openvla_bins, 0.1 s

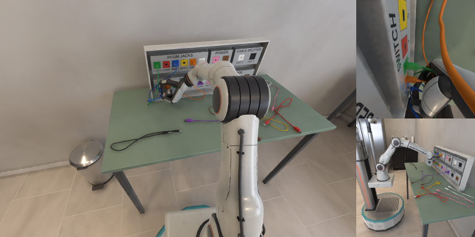R -115 -171 864, -95 -17 28, 3 81 59, 0, tips 24 53 154, 26 81 158, 9 64 89, -14 61 79, -31 59 72. Base. Camera 583, 0 -72 -70

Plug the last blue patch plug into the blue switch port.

128 127 128 128 128 128 1 128 128 128 128 128 128 128 128 128 128 128 128 128 128 128 128 128 128
